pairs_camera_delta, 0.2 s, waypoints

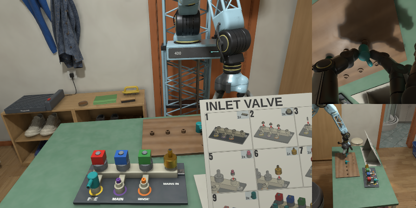R 282 49 789, 10 92 39, 88 10 -47, 19, tips 0 -22 175, 30 112 167, 0 20 178, -30 111 168. Base. Camera 458, -6 -91 -42

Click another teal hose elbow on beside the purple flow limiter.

position x=-40 y=-6 z=-34 rotation rx=+0.3 ry=+0.6 rz=+0.1 grip=-15 thumb thumb_x=+0 thumb_y=+33 thumb_z=-18 index index_x=+0 index_y=-8 index_z=+5 middle middle_x=+0 middle_y=-51 middle_z=-33 ring ring_x=+0 ring_y=-5 ring_z=+3 | base forward=+0 left=+0 turn_left=+0.0
